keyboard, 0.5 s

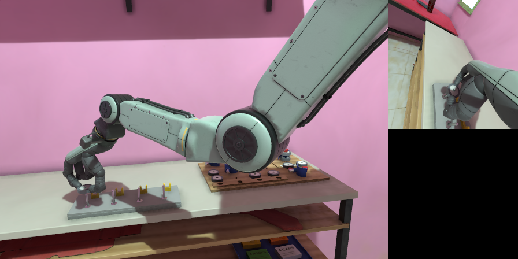R -306 317 656, -1 100 1, -90 -2 44, 20, tips 23 29 128, 23 83 130, 8 52 83, -13 49 73. Base. Camera 378, -1 23 97, 100 4 0

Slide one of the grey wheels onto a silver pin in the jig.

> f21 x2
